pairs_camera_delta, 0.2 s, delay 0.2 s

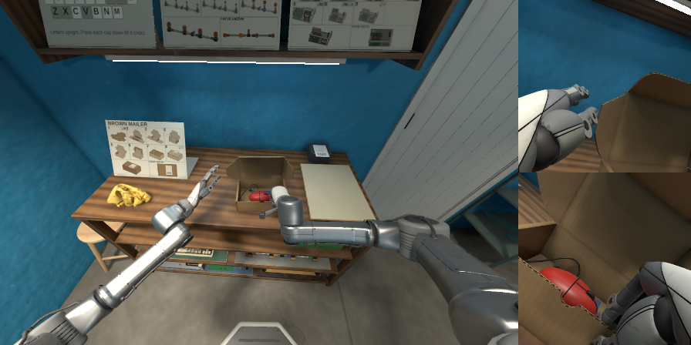R 66 138 766, -3 54 84, -9 -84 54, 0, tips 17 42 134, 25 55 136, 7 55 134, -11 54 132. L -151 77 730, 81 10 57, 12 93 -34, 40, tips 30 -104 101, 29 -155 104, 5 -165 110, -19 -157 105. Base. Head 1 43. Camera 1506, 0 -73 -69

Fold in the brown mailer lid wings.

R: position x=-4 y=-15 z=+16 rotation rx=+0.3 ry=+1.3 rz=+1.2 thumb thumb_x=+4 thumb_y=+36 thumb_z=-19 index index_x=-6 index_y=-23 index_z=-12 middle middle_x=-2 middle_y=-9 middle_z=-4 ring ring_x=+0 ring_y=-7 ring_z=-4 | L: position x=+13 y=-13 z=+29 rotation rx=+0.0 ry=+0.8 rz=+0.7 grip=-1 thumb thumb_x=+0 thumb_y=+0 thumb_z=+0 index index_x=+0 index_y=+1 index_z=+0 middle middle_x=+0 middle_y=+0 middle_z=+0 | base forward=+0 left=+0 turn_left=+0.0 | head pan=-0.1 tilt=+0.0
